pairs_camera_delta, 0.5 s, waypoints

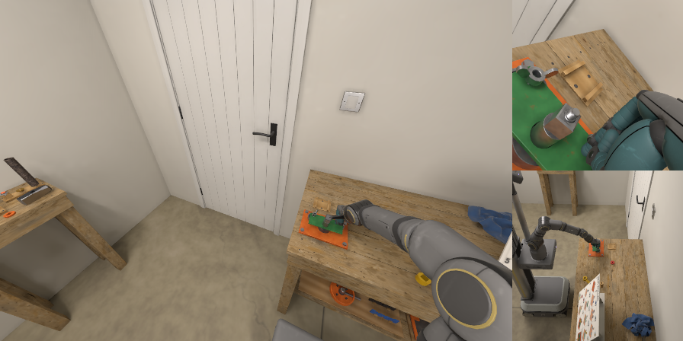R 327 210 690, 0 80 60, 31 -57 76, 0, tips 18 37 68, 15 40 104, 5 36 63. Base. Camera 643, 0 -80 -60

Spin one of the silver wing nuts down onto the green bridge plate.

position x=+35 y=-4 z=+9 rotation rx=-0.1 ry=-0.1 rz=+0.0 thumb thumb_x=+1 thumb_y=+1 thumb_z=+1 index index_x=+0 index_y=+2 index_z=+1 middle middle_x=+0 middle_y=+0 middle_z=+0 | base forward=+0 left=+0 turn_left=+0.0
